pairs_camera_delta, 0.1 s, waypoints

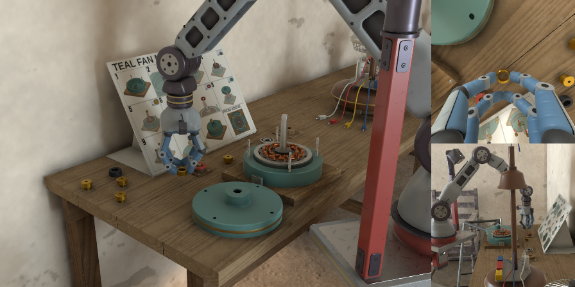R -81 51 1160, -1 93 38, -99 6 -15, 19, tips 18 -17 146, 18 18 146, -18 5 143, -18 -6 142. Base. Camera 530, 0 -93 -38

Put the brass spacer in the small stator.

position x=+40 y=-46 z=-12 rotation rx=+0.0 ry=+0.1 rz=+0.0 grip=-14 thumb thumb_x=+0 thumb_y=+14 thumb_z=-6 index index_x=+0 index_y=-20 index_z=-8 middle middle_x=+0 middle_y=-9 middle_z=-4 ring ring_x=+0 ring_y=+9 ring_z=-4 | base forward=+0 left=-1 turn_left=+0.0
